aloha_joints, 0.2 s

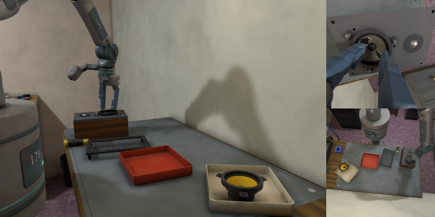R joints -59 50 91 9 41 -21, 313 532 926, -11 3 -99, -95 29 11, 34. Torso joints 280. Base. Camera 365 -644 1140, 18 96 -19, 98 -19 -2
[-1.038, 0.867, 1.582, 0.163, 0.722, -0.362, 0.37, 0.280, 0.000, 0.000, 0.000]

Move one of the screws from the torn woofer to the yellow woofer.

[-1.023, 0.890, 1.490, 0.205, 0.822, -0.441, 0.18, 0.280, 0.000, 0.000, 0.000]
